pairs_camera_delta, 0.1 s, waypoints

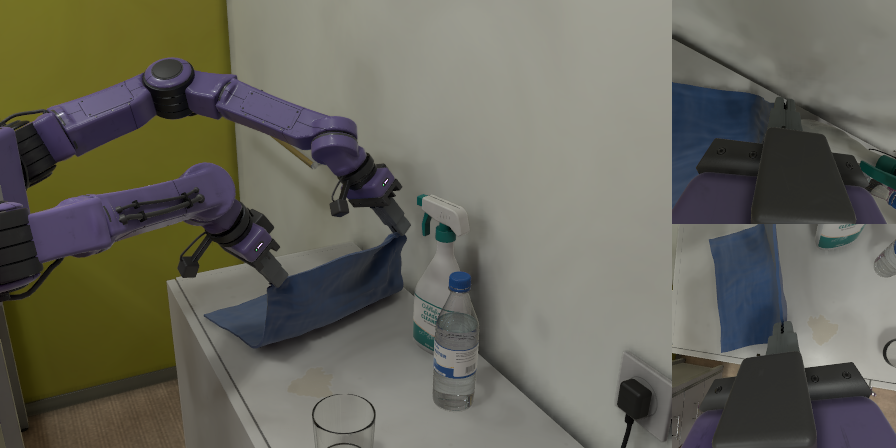R -96 81 1214, 44 59 67, 66 30 -69, 2. L 117 4 1391, 57 69 44, 62 -2 -79, 3. Camera 725, -1 -92 -40

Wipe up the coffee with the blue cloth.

R: position x=-27 y=-5 z=+22 rotation rx=+0.0 ry=+0.2 rz=+0.3 grip=-2 | L: position x=-22 y=-3 z=+18 rotation rx=-0.1 ry=-0.1 rz=-0.1 grip=-3
